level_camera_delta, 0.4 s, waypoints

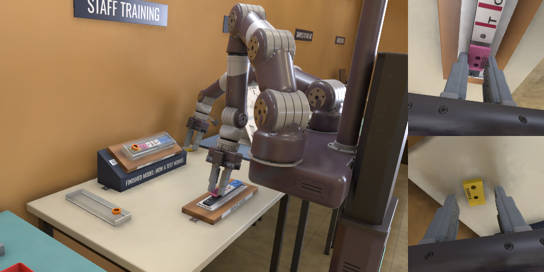R -20 475 1455, -23 95 -20, 63 -1 -77, 50. L 73 442 949, -17 96 -24, 83 0 -56, 24. Base. Camera 500, 2 28 96, 100 -8 0

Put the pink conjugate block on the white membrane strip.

R497510498500502500500 L499506499500500500494 B499500500
